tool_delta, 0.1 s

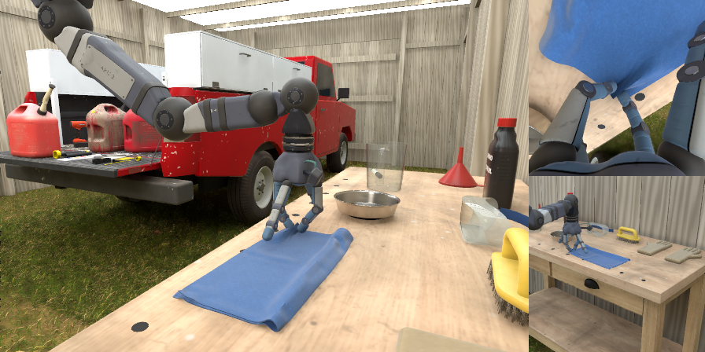R 66 227 666, 0 100 0, -85 0 52, 7, tips 0 -11 147, 113 0 130, 0 12 147, -113 0 130. Base. Camera 347, 0 19 98, 100 -1 0

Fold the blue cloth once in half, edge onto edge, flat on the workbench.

R501499500500500500493t500505500i502500499m500494500r498500499 B500500500
